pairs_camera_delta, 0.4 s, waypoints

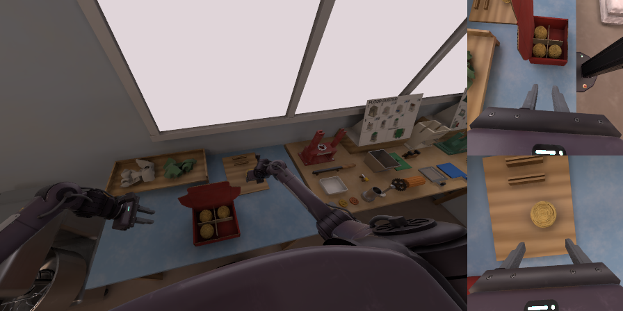R 124 135 900, -6 38 92, 98 -16 13, 82. L -333 247 624, 49 48 73, 19 76 -63, 28. Base. Head -16 50. Camera 862, 0 -64 -77

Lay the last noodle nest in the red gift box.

R: position x=-15 y=-60 z=+54 rotation rx=+0.4 ry=+0.0 rz=+0.0 grip=+3 | L: position x=+0 y=+0 z=+0 | base forward=+0 left=+0 turn_left=+0.0
